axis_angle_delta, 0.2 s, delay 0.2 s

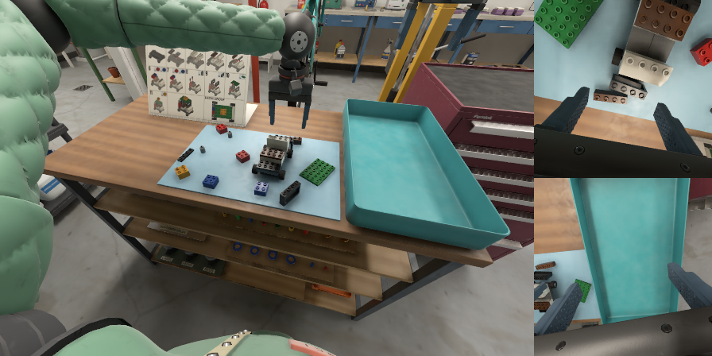R 735 -305 298, 0 0 -100, 0 -100 0, 110. L 675 5 106, 0 0 -100, 11 99 0, 84. Camera 141 7 416, 69 8 -72, 11 -99 0

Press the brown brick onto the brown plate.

right position: 0.2 0.1 -0.1; rotation: 0.14 0.87 0.47 0.2
left position: 3.4 -1.9 -3.9; rotation: 0.01 -0.05 1.00 4.5; gripper: 8.4
